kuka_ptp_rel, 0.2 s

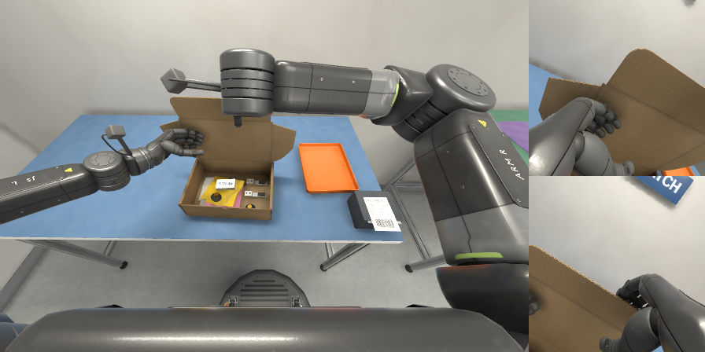R joints 98 13 -80 111 42 -96 94, 474 65 1133, 34 15 -93, 94 -1 34, 51, tips 15 14 125, 21 81 125, 4 80 125, -12 80 122, -27 82 109. L joints 85 77 -105 120 -16 -7 172, 473 196 1022, 22 -90 -36, -97 -24 0, 50, tips 15 -14 124, 21 -79 125, 4 -79 125, -13 -80 122, -28 -82 110. Torso joints 308. Base. Head 0 52. Camera 81 2 1391, 60 0 -80, 0 -100 0

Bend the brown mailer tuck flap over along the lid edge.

R: PTP_REL {A1 -0.14, A2 -0.09, A3 -0.11, A4 0.96, A5 -0.11, A6 -0.71, A7 0.74}
R: GRIP(48.9)
R: SET_index({index_x 0.0, index_y -0.9, index_z 0.1})
L: PTP_REL {A1 -3.78, A2 0.15, A3 3.84, A4 -0.06, A5 3.88, A6 0.15, A7 -4.57}
L: GRIP(51.0)
